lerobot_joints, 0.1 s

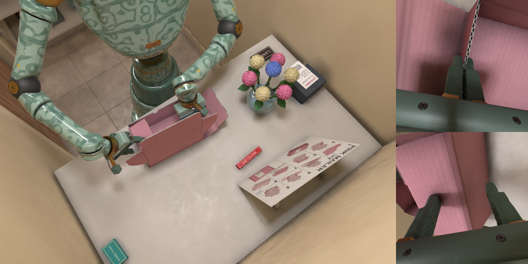R joints 37 45 -51 85 112 -81 38, 433 -207 83, -5 57 -82, 8 -81 -57, 63. L joints 36 12 -64 90 54 -107 102, 421 35 46, 27 2 -96, 9 -100 1, 2. Torso joints 441. Base. Camera 851 -131 1148, -33 14 -94, 42 91 -1
{"right_j1.pos": 37.3, "right_j2.pos": 44.7, "right_j3.pos": -51.5, "right_j4.pos": 84.8, "right_j5.pos": 111.5, "right_j6.pos": -81.1, "right_j7.pos": 38.2, "right_grip.pos": 57, "left_j1.pos": 35.7, "left_j2.pos": 11.9, "left_j3.pos": -64.5, "left_j4.pos": 90.3, "left_j5.pos": 54.0, "left_j6.pos": -107.0, "left_j7.pos": 101.6, "left_grip.pos": 2, "t1.pos": 440.7, "forward.pos": 0.0, "left.pos": 0.0, "turn_left.pos": 0.0}

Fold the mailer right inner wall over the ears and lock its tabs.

{"right_j1.pos": 39.6, "right_j2.pos": 43.7, "right_j3.pos": -54.6, "right_j4.pos": 88.0, "right_j5.pos": 105.2, "right_j6.pos": -82.3, "right_j7.pos": 46.1, "right_grip.pos": 57, "left_j1.pos": 35.9, "left_j2.pos": 11.6, "left_j3.pos": -64.4, "left_j4.pos": 88.9, "left_j5.pos": 55.1, "left_j6.pos": -106.3, "left_j7.pos": 100.2, "left_grip.pos": 0, "t1.pos": 440.0, "forward.pos": 0.0, "left.pos": -0.2, "turn_left.pos": 0.0}
